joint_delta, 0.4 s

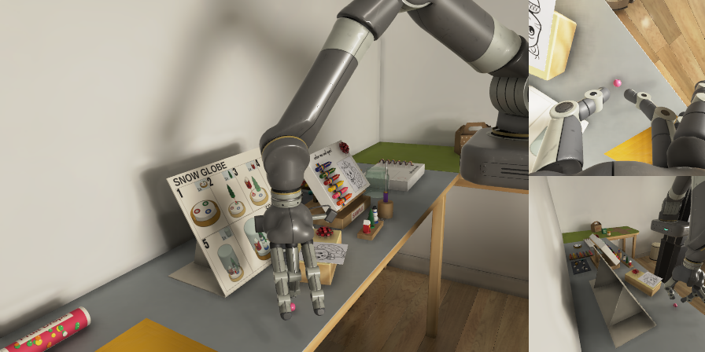R joints -50 50 2 95 -13 41 -89, 420 457 68, 0 0 -100, -67 74 0, 24, tips 0 -24 176, 30 125 157, 0 23 179, -30 123 158. Torso joints 835. Camera 4 1113 518, 56 -79 -27, -82 -56 -6

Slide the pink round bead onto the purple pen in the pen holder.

R502547506485497462502499t500500500i500499500m500499499r500502499
